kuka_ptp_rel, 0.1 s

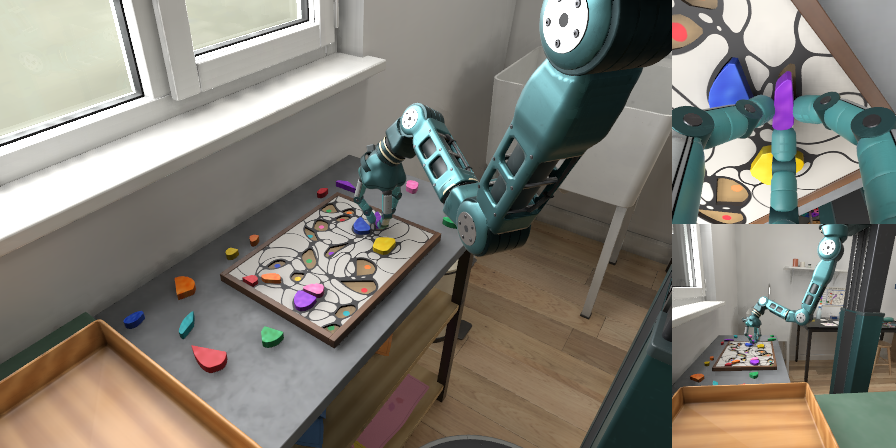R joints 35 13 97 32 -84 131, 447 -189 825, 0 1 -100, -95 -31 0, 14, tips 0 -16 152, 14 8 152, -13 8 152. Torso joints 692. Base. Camera -17 576 1447, 49 -65 -58, -80 -60 -1

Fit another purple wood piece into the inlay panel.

PTP_REL {A1 0.05, A2 -0.09, A3 0.07, A4 -0.06, A5 0.16, A6 0.07}
GRIP(0.0)
